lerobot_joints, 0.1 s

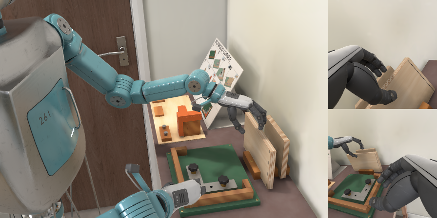R joints 26 35 -31 102 78 -49 26, 455 -74 208, -23 79 -57, 96 29 0, 34, tips 15 22 125, 21 71 125, 4 71 125. L joints 31 19 -13 84 27 -45 0, 638 242 181, 41 -12 -91, -89 16 -42, 45, tips 15 -17 124, 21 -77 125, 4 -77 125. Torso joints 405. Base. Camera 573 -736 816, -18 85 -50, 98 17 -8
{"right_j1.pos": 25.5, "right_j2.pos": 34.7, "right_j3.pos": -31.0, "right_j4.pos": 102.1, "right_j5.pos": 78.3, "right_j6.pos": -49.3, "right_j7.pos": 25.5, "right_grip.pos": 35, "right_thumb_x.pos": 14.9, "right_thumb_y.pos": 22.3, "right_thumb_z.pos": 124.5, "right_index_x.pos": 21.0, "right_index_y.pos": 70.8, "right_index_z.pos": 125.0, "right_middle_x.pos": 4.1, "right_middle_y.pos": 71.2, "right_middle_z.pos": 125.3, "left_j1.pos": 30.5, "left_j2.pos": 19.5, "left_j3.pos": -12.7, "left_j4.pos": 84.3, "left_j5.pos": 26.5, "left_j6.pos": -45.0, "left_j7.pos": -0.1, "left_grip.pos": 47, "left_thumb_x.pos": 15.3, "left_thumb_y.pos": -17.1, "left_thumb_z.pos": 124.4, "left_index_x.pos": 21.1, "left_index_y.pos": -76.6, "left_index_z.pos": 125.2, "left_middle_x.pos": 4.3, "left_middle_y.pos": -76.8, "left_middle_z.pos": 125.4, "t1.pos": 405.2, "forward.pos": 0.0, "left.pos": 0.0, "turn_left.pos": 0.0}

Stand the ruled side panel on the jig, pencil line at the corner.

{"right_j1.pos": 25.5, "right_j2.pos": 34.7, "right_j3.pos": -31.0, "right_j4.pos": 102.1, "right_j5.pos": 78.3, "right_j6.pos": -49.3, "right_j7.pos": 25.5, "right_grip.pos": 35, "right_thumb_x.pos": 15.4, "right_thumb_y.pos": 22.0, "right_thumb_z.pos": 123.8, "right_index_x.pos": 21.1, "right_index_y.pos": 71.1, "right_index_z.pos": 125.0, "right_middle_x.pos": 4.2, "right_middle_y.pos": 71.3, "right_middle_z.pos": 126.0, "left_j1.pos": 33.7, "left_j2.pos": 17.7, "left_j3.pos": -10.0, "left_j4.pos": 81.5, "left_j5.pos": 25.8, "left_j6.pos": -51.1, "left_j7.pos": 5.5, "left_grip.pos": 46, "left_thumb_x.pos": 15.2, "left_thumb_y.pos": -17.2, "left_thumb_z.pos": 124.4, "left_index_x.pos": 21.1, "left_index_y.pos": -77.0, "left_index_z.pos": 125.8, "left_middle_x.pos": 4.2, "left_middle_y.pos": -76.9, "left_middle_z.pos": 125.3, "t1.pos": 405.2, "forward.pos": 0.0, "left.pos": -0.1, "turn_left.pos": 0.0}
